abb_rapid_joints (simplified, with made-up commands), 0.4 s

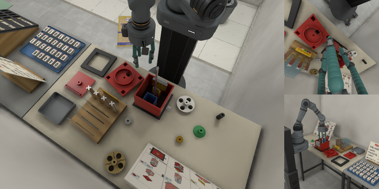R joints -53 89 15 128 -10 43 51, 378 -33 177, 0 1 -100, -99 16 0, 60. Torso joints 854. Base. Camera 755 191 754, -35 -21 -91, -50 86 -1
MoveAbsJ [-53.3,89.1,15.4,128.3,-10.1,42.5,51.3], v10, fine, tool0;
g_MoveTo 59.6;
Set_torso [854.2];
Set_base [0.0,0.0,0.0];

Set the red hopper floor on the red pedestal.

MoveAbsJ [-50.0,95.5,29.2,126.6,-7.4,28.2,51.9], v300, fine, tool0;
Set_torso [855.8];
Set_base [0.0,0.1,0.0];
